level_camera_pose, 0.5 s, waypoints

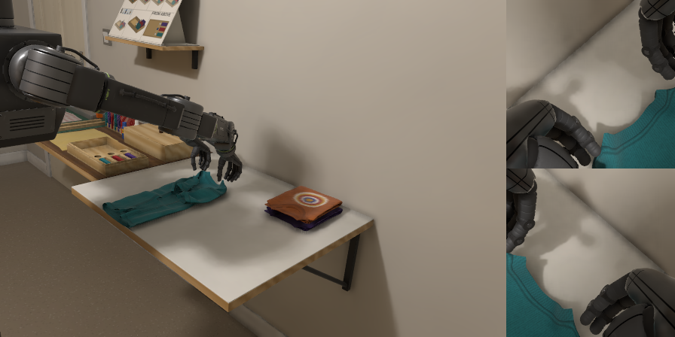R -65 544 1336, -22 97 -4, 57 16 81, 26, tips 13 20 105, 17 59 105, 4 59 105, -10 59 103, -23 60 92. L -157 545 1421, -4 97 -22, -79 -17 -59, 27, tips 13 -20 104, 17 -59 105, 3 -59 105, -10 -59 102, -23 -60 91. Base. Camera 1385, 2 35 94, 100 -7 0
R484636584478597496557516581026t500500500i500500500m500500500r500500500l500500500 L461636605496597478421483441027t500500500i500500500m500500500r500500500l500500500 B500500500

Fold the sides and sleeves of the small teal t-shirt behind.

R471612560475596490549522584026m500501500l499500500 L439612591490596475417478448026l500500501
